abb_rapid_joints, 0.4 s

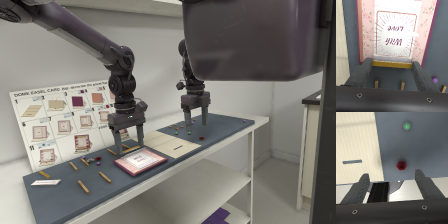R joints 98 41 -120 122 -66 -8 -12, 360 -155 982, 0 0 -100, 0 -100 0, 78. L joints 94 23 -118 99 -63 -1 -15, 442 88 959, 0 0 -100, 0 100 0, 69. Torso joints 863. Base. Camera -128 386 1221, 75 -62 -24, -65 -75 -8
T_ROB_R: MoveAbsJ [97.9,41.3,-120.0,122.3,-65.6,-8.2,-12.0], vmax, fine, tool0;
T_ROB_R: g_MoveTo 78.4;
T_ROB_L: MoveAbsJ [93.9,23.4,-118.1,99.0,-63.3,-0.7,-15.4], vmax, fine, tool0;
T_ROB_L: g_MoveTo 69.4;
Set_torso [862.6];
Set_base [0.0,0.0,0.0];

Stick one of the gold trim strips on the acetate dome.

T_ROB_L: MoveAbsJ [91.3,22.5,-119.2,96.7,-61.3,-2.3,-16.7], vmax, fine, tool0;
T_ROB_L: g_MoveTo 66.2;
Set_base [0.0,-0.1,0.0];
